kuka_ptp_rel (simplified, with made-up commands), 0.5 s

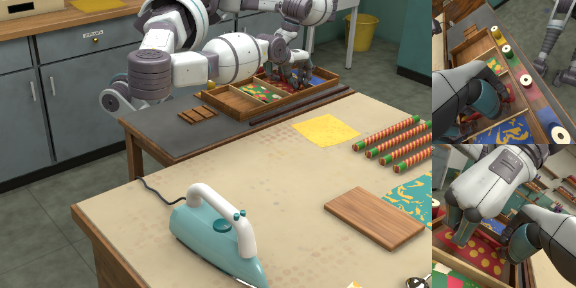R joints -36 100 70 141 84 -31 8, 545 -147 40, 17 27 -95, 52 79 32, 12, tips 22 42 153, 30 74 155, 6 74 155. L joints 118 21 -73 123 101 -90 -21, 458 -86 40, 13 30 -94, 54 78 32, 11, tips 22 -42 153, 30 -74 155, 6 -74 154. Torso joints 273. Base. Camera 762 -1879 808, -25 82 -51, 96 29 0

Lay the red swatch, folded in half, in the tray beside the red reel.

R: PTP_REL {A1 -1.42, A2 -0.53, A3 -0.80, A4 -0.10, A5 -2.15, A6 5.53, A7 0.24}
L: PTP_REL {A1 1.69, A2 -0.69, A3 -1.32, A4 -0.39, A5 -0.60, A6 -2.53, A7 0.29}
